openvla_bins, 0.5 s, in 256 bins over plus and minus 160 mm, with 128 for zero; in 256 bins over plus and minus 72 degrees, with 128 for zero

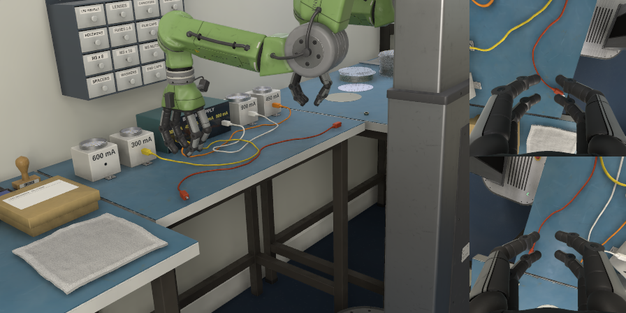R 212 -158 1536, 7 94 33, -94 -5 35, 23, tips 18 -20 146, 18 20 146, -18 19 146, -18 -19 146. L -108 -22 1240, 5 93 37, 81 18 -55, 23, tips 19 20 147, 18 -20 146, -18 -19 147, -18 19 147. Base. Camera 1248, -7 -94 -34

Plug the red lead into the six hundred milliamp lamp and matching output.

131 127 127 128 128 128 47 128 128 128 128 128 128 128 128 128 128 128 128 131 127 127 128 128 128 46 128 128 128 128 128 128 128 128 128 128 128 128 127 128 128
